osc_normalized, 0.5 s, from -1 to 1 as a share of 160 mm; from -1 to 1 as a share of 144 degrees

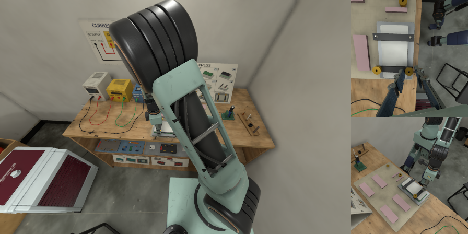R 386 262 74, 1 1 -100, -96 -27 -1, 33. Base. Camera -4 139 691, 63 3 -78, 4 -100 0

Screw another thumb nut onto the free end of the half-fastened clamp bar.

[0.005, -0.003, -0.002, -0.004, -0.003, 0.416, 0.52, 0.000, 0.000, 0.000]
